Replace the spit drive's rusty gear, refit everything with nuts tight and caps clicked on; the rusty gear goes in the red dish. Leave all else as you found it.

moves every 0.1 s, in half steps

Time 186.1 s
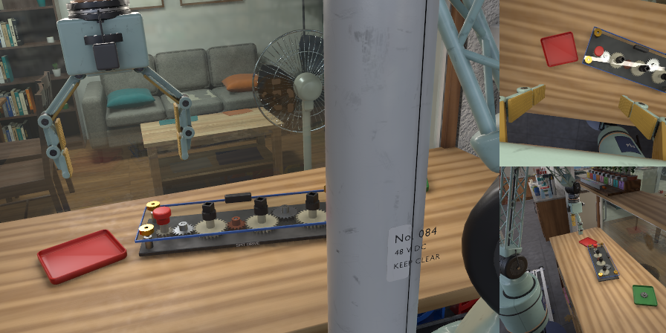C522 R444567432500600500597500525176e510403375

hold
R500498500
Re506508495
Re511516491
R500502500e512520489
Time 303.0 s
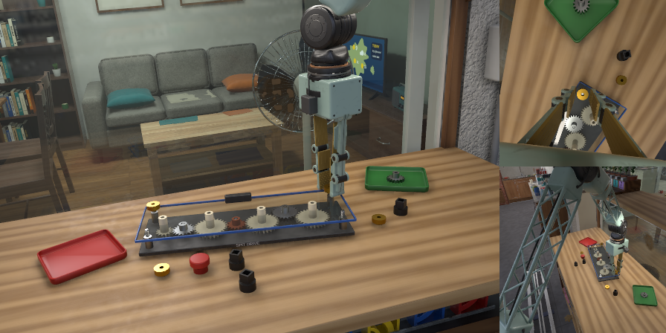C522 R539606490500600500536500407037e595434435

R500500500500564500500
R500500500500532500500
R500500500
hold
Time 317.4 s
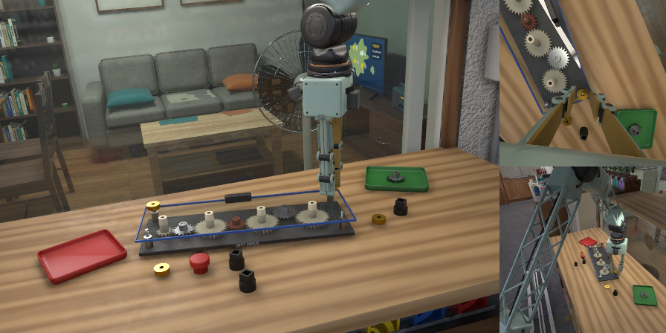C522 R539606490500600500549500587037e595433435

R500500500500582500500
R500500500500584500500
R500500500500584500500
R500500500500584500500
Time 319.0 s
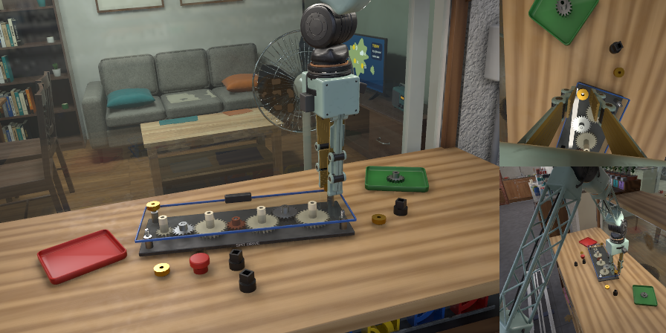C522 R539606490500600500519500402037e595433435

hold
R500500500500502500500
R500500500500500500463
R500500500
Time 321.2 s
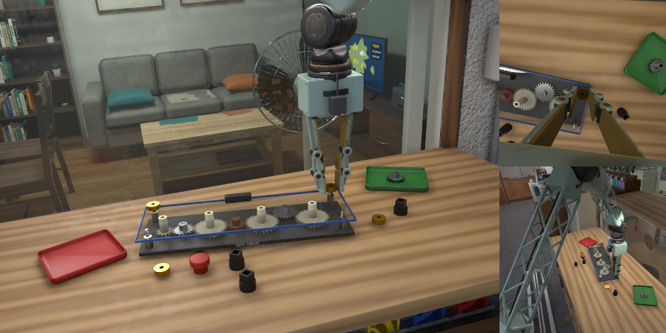C522 R539606490500600500598500522028e595433435

R500500500500416500500
R499500502500416500500
R499500502500416500500
R499500502500418500500
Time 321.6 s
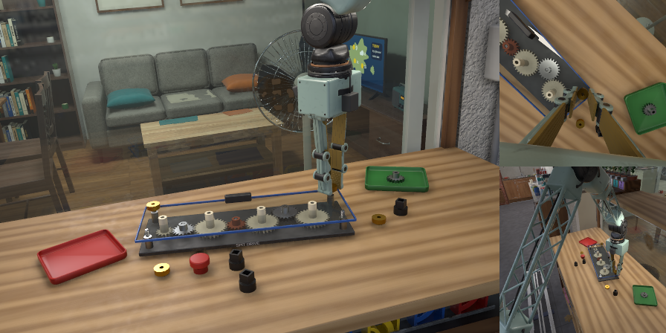C522 R539606490500600500566500575028e596433435

R498500499500418500500
R498500499500416500500
R498500499500416500500
R500500500500416500500
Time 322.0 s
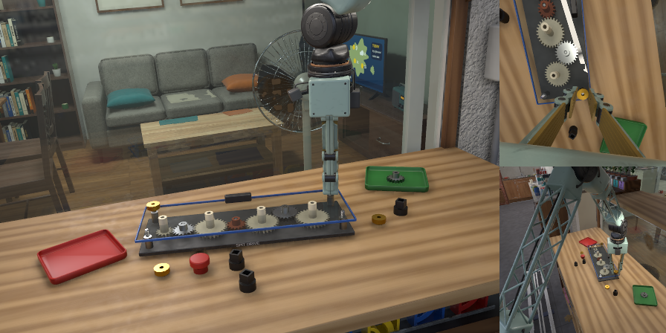C522 R539606490500600500511500599028e596433435

R498500499500416500500
R498500499500416500500
R498500499500416500500
R498500499500416500500
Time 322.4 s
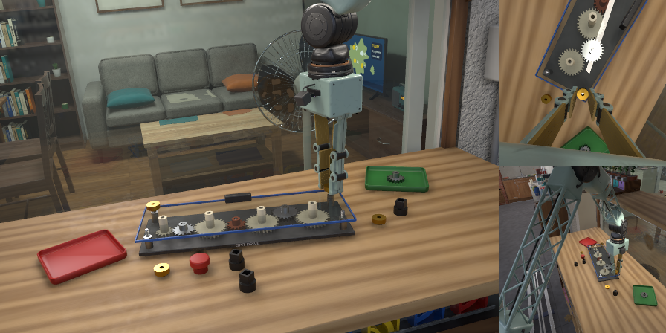C522 R539606490500600500451500587028e596433435

R498500499500416500500
R498500499500416500500
R498500499500416500500
R498500499500416500500
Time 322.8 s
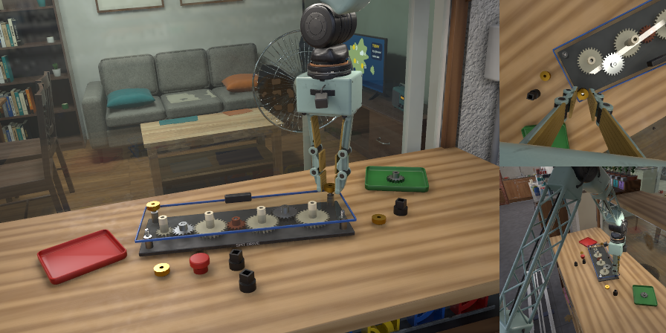C522 R539606490500600500409500543028e595433435

R498500499500416500500
R500500500500416500500
R500500500500416500500
R500500500500418500500
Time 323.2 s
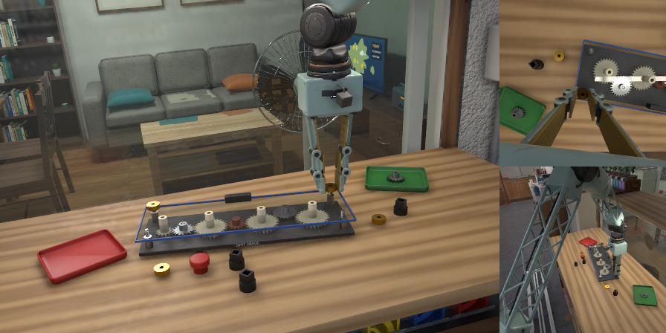C522 R539606490500600500402500482028e595433435

R500496500500438500500
R501494498500470500500
R501494498
hold
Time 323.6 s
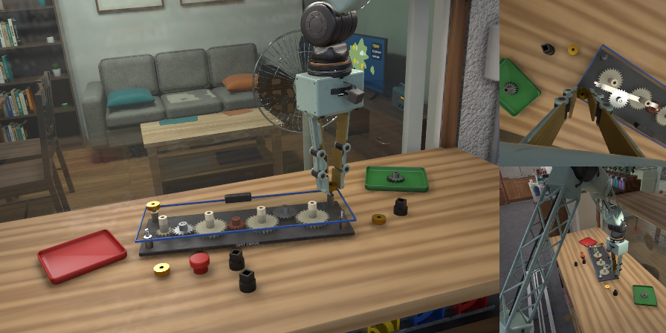C522 R539605490500600501411500455028e596433434

hold
R500500500
hold
R500494500
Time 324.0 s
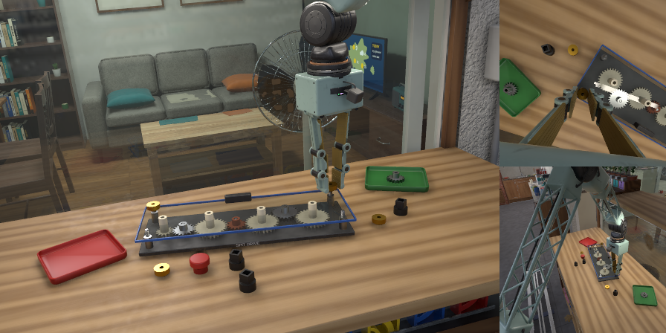C522 R539605490500600500411500455028e596433435

R500486500
R507482500500520500500
R520482502500548500500
R538486502499566502500
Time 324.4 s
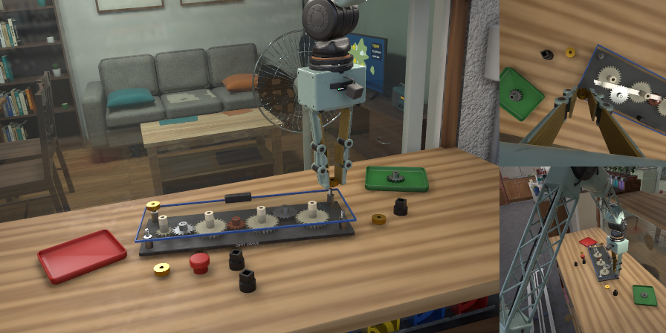C522 R540602490500600501404500471028e598431433

R549490502499572502500
R557498503498572499500
R559506502499572497500
R555518504499572497500
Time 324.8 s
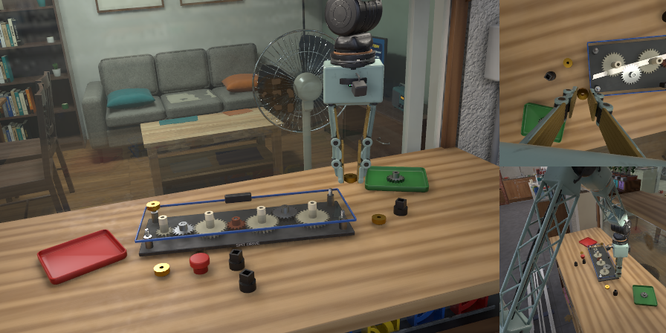C522 R552601491499600500403499523028e605427434

R547532503499572497500
R533542501499572497500
R519542501499572497500
R510536500501572498500
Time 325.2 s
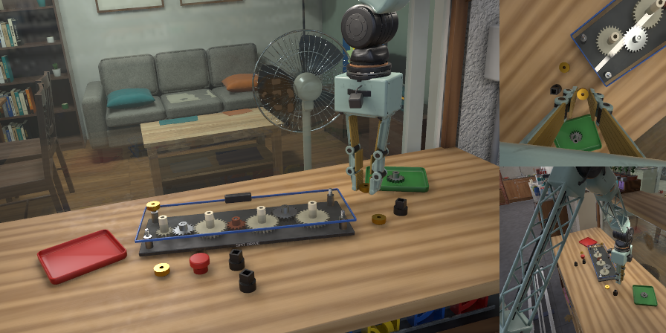C522 R559609491500600500429500570028e605429438

R503532499500570500500
R501526498500554500500
R500524500
R500520500500506500500
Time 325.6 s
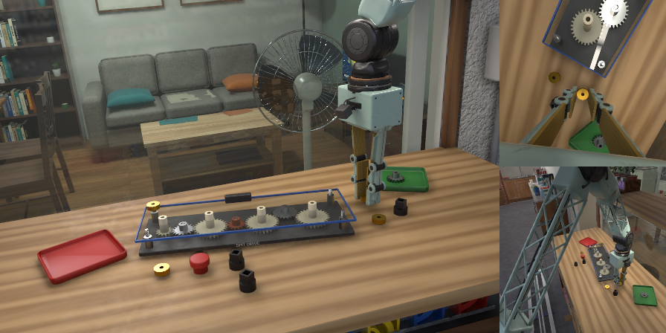C522 R560615491500600500459500591028e603433441

R500514500500500500515
R500506500502500501500
hold
hold
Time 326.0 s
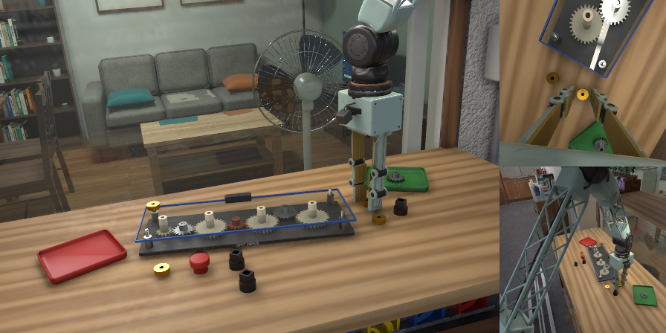C522 R560617491500600500459500591043e602434442

hold
hold
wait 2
R500498500e503504495
Re508508491
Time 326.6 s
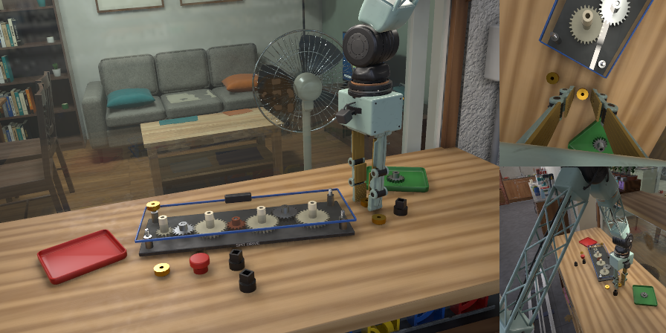C522 R560617491500600500459500591044e603434442

Re512512486
Re513514485
Re514516483
Re515518481
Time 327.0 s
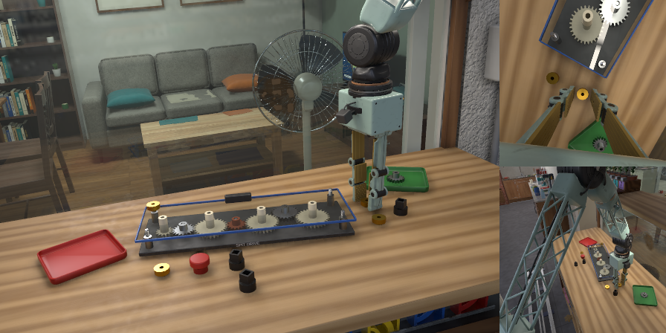C522 R560617491500600500459499591044e605437439

Re516520480
Re516522480
Re516522480
Re515524481
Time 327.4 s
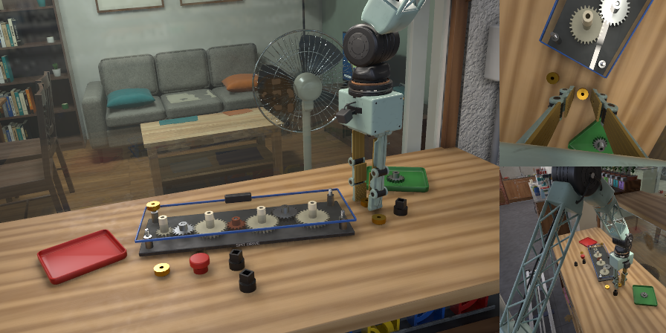C522 R560617491500600500459499591044e609441434

Re515524481
Re515524481
Re513522485
R500502500e511520488
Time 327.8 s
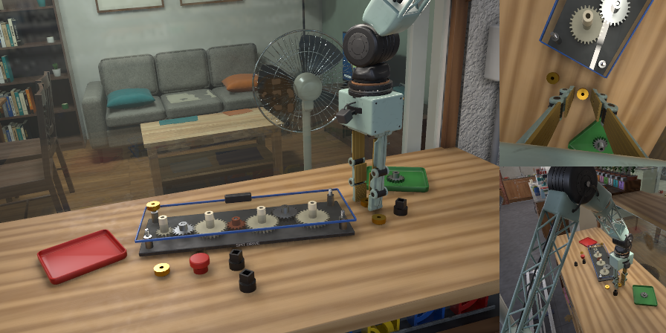C522 R560617491500600500459500591044e612445430

Re508516491
R500502500e505512493
Re502508497
hold
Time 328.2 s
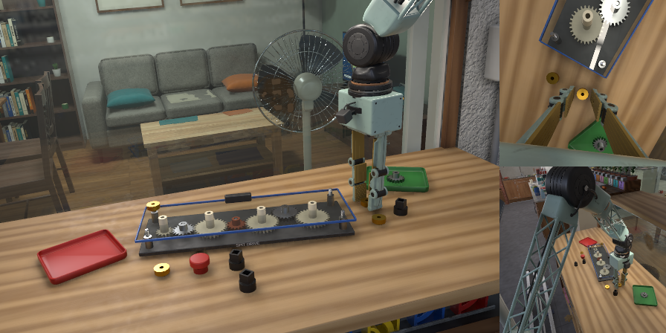C522 R560617491500600500459500591044e614448429

hold
R500498500
R500484500
R500464500
R500446500
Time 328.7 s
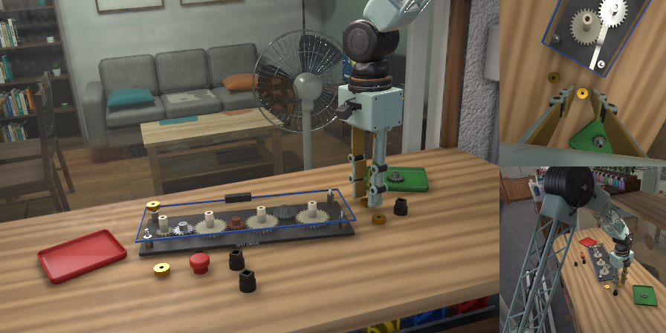C522 R560613491500600500459500591043e615446427

R496440499500504500500
R471452492498528499500
R444472486498554499500
R422488483498568499500
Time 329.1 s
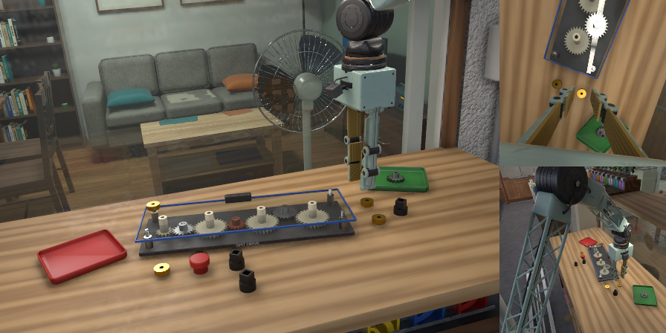C522 R554603490500600500478500598043e616444422

R417494479500570500500
R414498480500568500500
R415498478500568500500
R414498480501568503500
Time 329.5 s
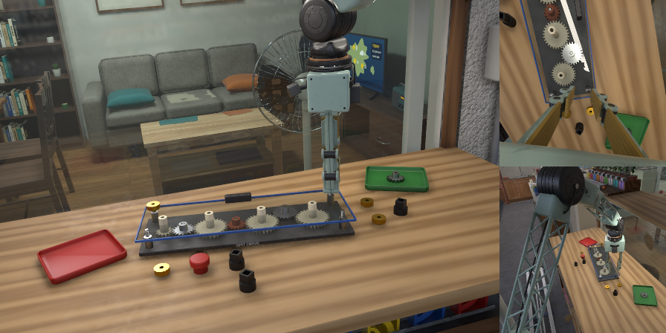C522 R537602486502600500529499596043e606448421

R415498478501568503500
R414500480501568503500
R414500480501568503500
R415498478501568503500
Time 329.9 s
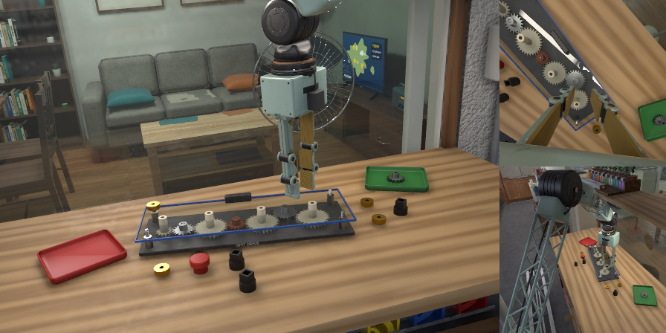C522 R518602481502600501571498570044e596453420

R415498478499568504500
R414498480499568504500
R416498481501568503500
R415500483501568503500
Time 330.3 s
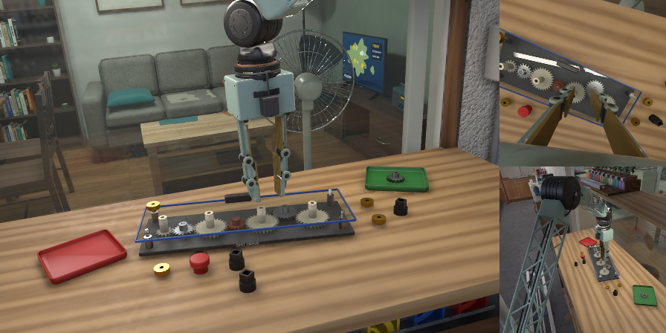C522 R501601476502600500596498526044e585459419

R415502490501568503500
R415502500501568503500
R412502507501568503500
R412502515499568504500
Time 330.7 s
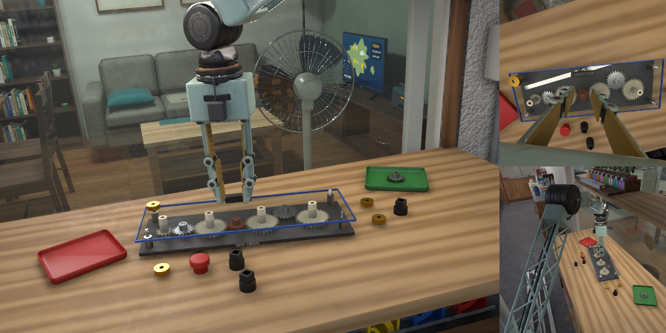C522 R482601475502600500597498476044e573469420

R414504519501568506500
R416506520502568504500
R416508520502568504500
R415508521501568503500
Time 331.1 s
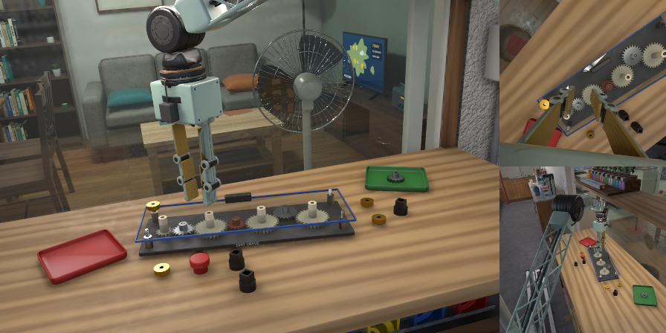C522 R464601479502600500574498432044e561483424

R415504521501568503500
R413502520502568504500
R414502519502568504500
R425498517502568504500
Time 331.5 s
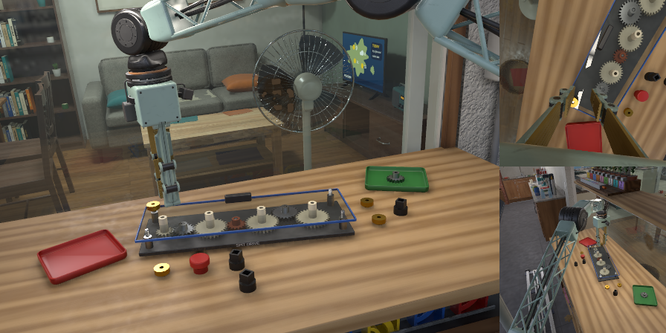C522 R447601483502600499532499405044e548503428

R442498513503564502500
R470500508502540504500
R488508504501516503500
R501508503
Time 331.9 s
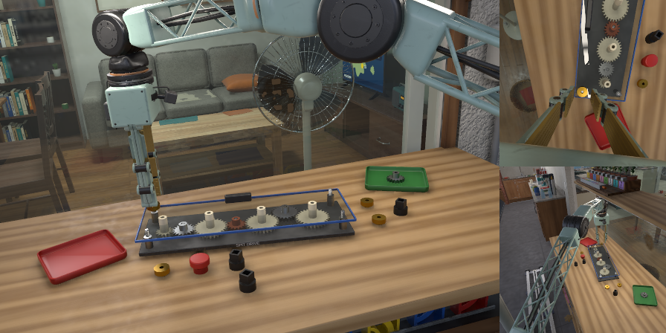C522 R439602484501600500501500400044e542515429

hold
R502500501
hold
hold
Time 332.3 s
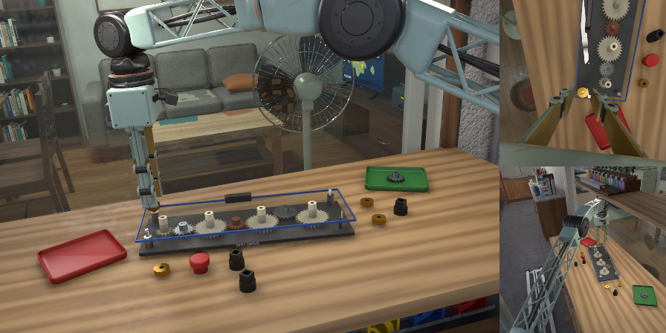C522 R439602484500600500501500400044e543514429

hold
hold
R500508500
R500518500
R500520500
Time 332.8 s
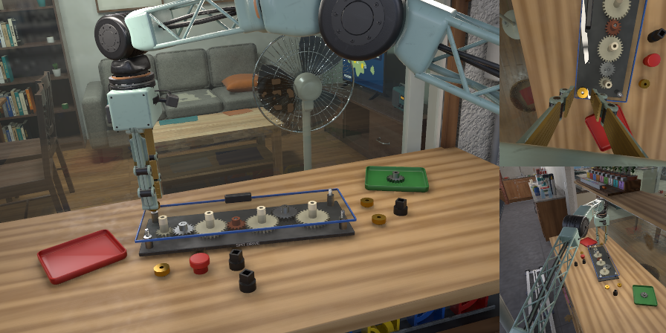C522 R439604485500600500501500400044e543514429

R500516500
R500508500
R500506500
R500502500
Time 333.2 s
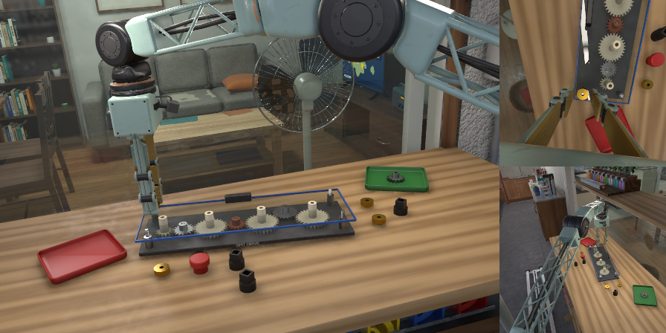C522 R439607485500600500501500400043e543514430

hold
R500500500502500501460
R500500500502500501460
R500500500500500500460
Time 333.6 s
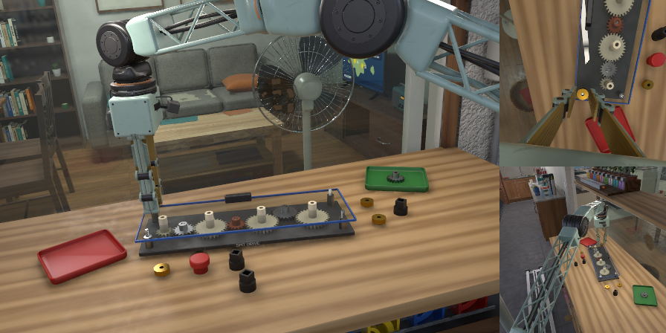C522 R439606485500600500501500400029e543513429

R499502502500500500467
hold
hold
hold
hold
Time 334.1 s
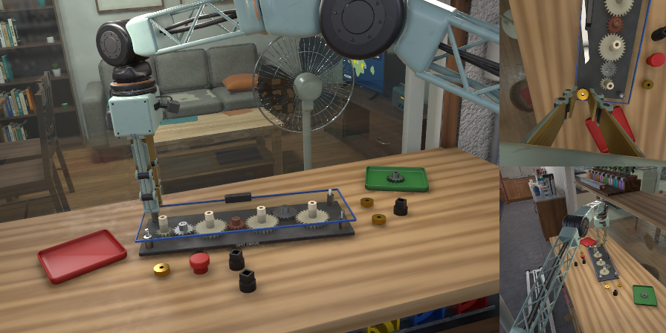C522 R439606485500600500501500400028e543513429

R500502500500464500500
R500502500500430500500
R500502500500416500500
R500502500500418500500
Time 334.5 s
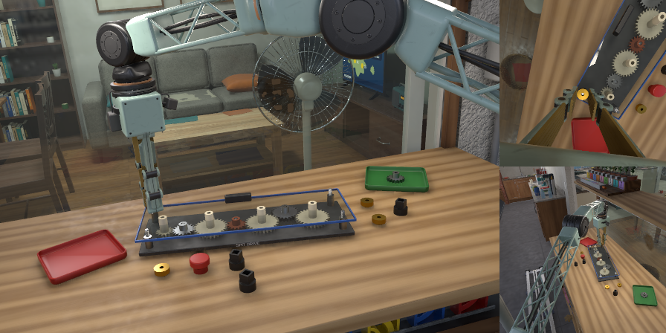C522 R439606485500600500547500412028e543513429

R500502500500418500500
R500502500500416500500
R500502500500416500500
R500502500500416500500
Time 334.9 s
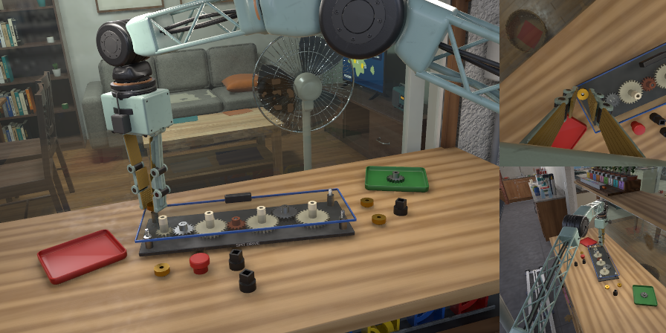C522 R439606485500600500589500455028e543513429

R500502500500416500500
R500502500500416500500
R500502500500416500500
R500502500500416500500
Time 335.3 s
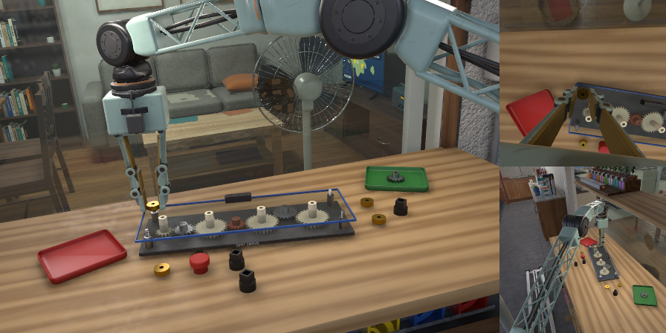C522 R439606484500600500599500516028e543513429

R500502500500416500500
R500502500500416500500
R500502500500416500500
R500502500500418500500
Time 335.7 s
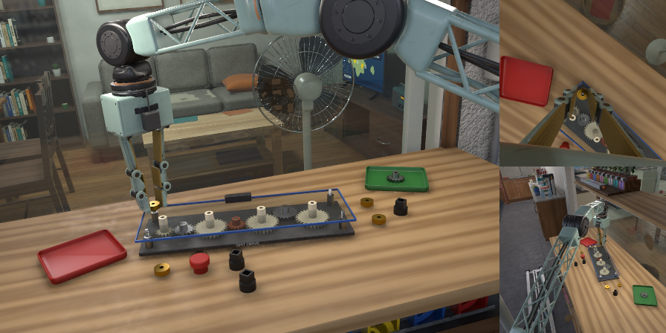C522 R439606485500600500571500571028e543513429

R500502500500418500500
R498502499500416500500
R498502499500416500500
R500502500500416500500
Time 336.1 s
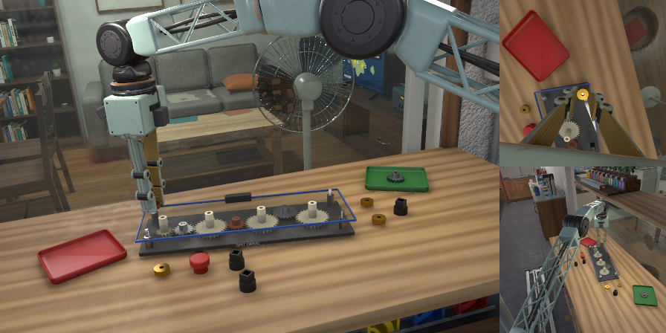C522 R439606485500600500517500599028e543513429

R499502502500416500500
R500502500500416500500
R498502499500416500500
R498502499500418500500
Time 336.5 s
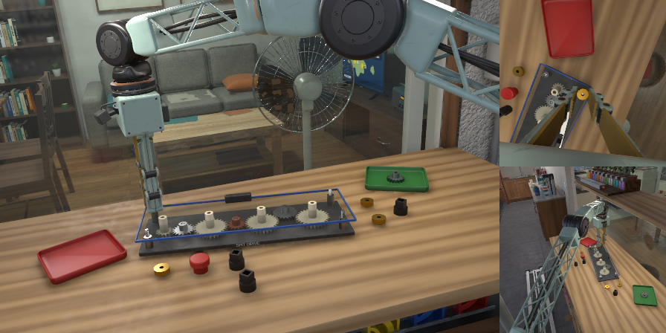C522 R439606485500600500456500590028e543513429

R498502499500418500500
R500502500500416500500
R500502500500416500500
R500502500500416500500
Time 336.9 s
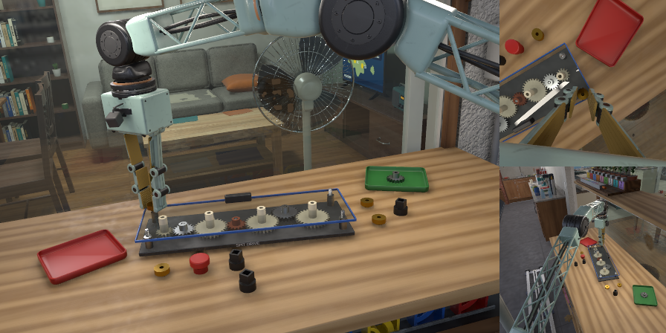C522 R439606485500600500412500548028e543513429

R498502499500416500500
R498502499500416500500
R498502499500416500500
R500502500500418500500
